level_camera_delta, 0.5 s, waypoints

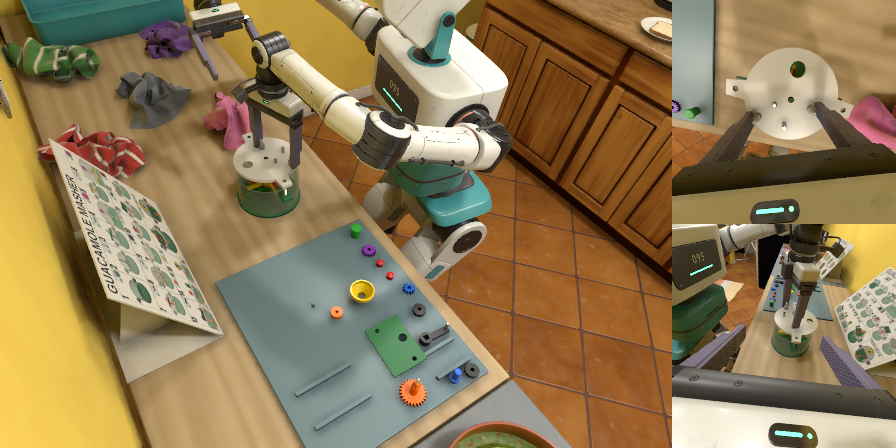R -199 651 1073, 49 43 -76, -84 0 -54, 128. L -99 753 879, 0 100 0, -80 1 60, 105. Base. Camera 893, 4 75 66, 100 -6 0

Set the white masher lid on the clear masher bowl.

R500500500 L501513498501500501490 B500500500
